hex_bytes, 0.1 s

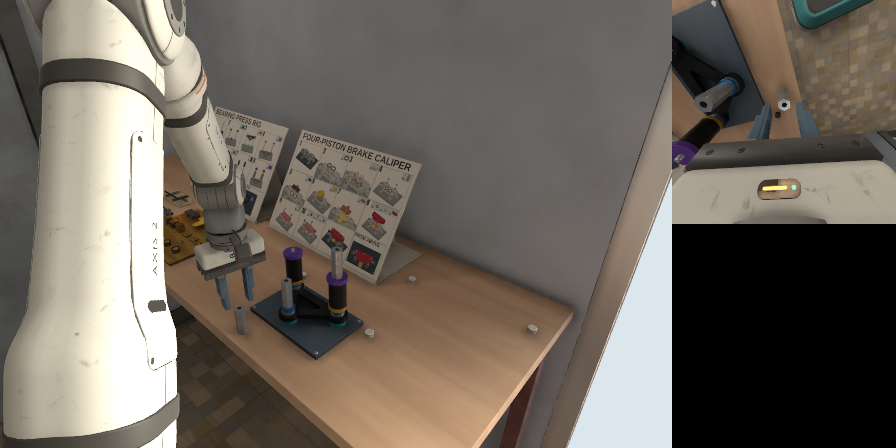R -189 488 629, 0 100 0, -83 0 -56, 35. Base. Camera 571, -1 47 88, 100 1 0

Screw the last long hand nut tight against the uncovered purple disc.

8077F9852800800800AE9800800800
